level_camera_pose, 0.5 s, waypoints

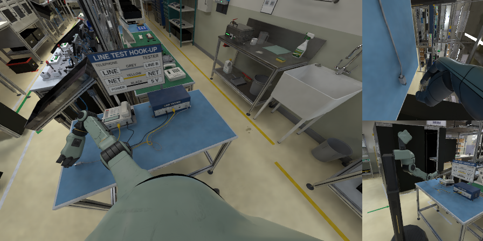R -619 647 248, -71 62 -35, 38 -9 -92, 12, tips 19 34 148, 21 78 150, 8 52 89, -13 49 79. Base. Head -12 50. Camera 716, 0 77 64, 100 0 0
R345662312429562465538491408012t500500500i500500500m500500500r500500500 B500500500 E500500

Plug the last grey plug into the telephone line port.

R353674316430562465537490408011r500500499
